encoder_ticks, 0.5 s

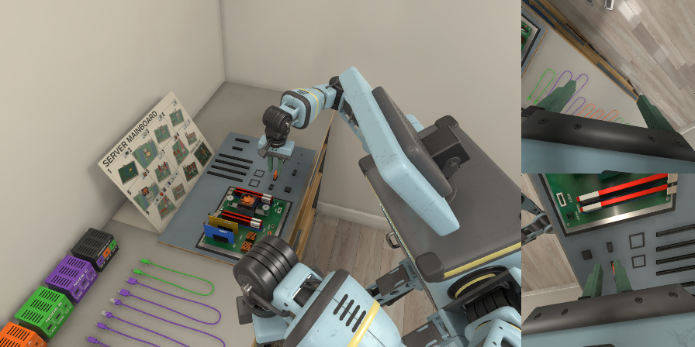R joints 107 90 -71 126 -86 95 -24, 363 -427 93, 0 0 -100, 87 -49 0, 21. L joints 155 33 -102 83 119 -101 50, 525 199 300, 0 0 -100, 0 100 0, 110. Torso joints 378. Base. Camera 585 462 947, -14 -71 -69, -98 18 0
3265,3072,1236,3485,1068,3128,1773,21,3809,2427,882,2998,3397,899,2613,110,378,0,0,2048

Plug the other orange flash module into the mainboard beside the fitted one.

3215,3134,1203,3464,1033,3054,1690,21,3810,2427,882,2998,3397,898,2613,110,378,0,0,2048
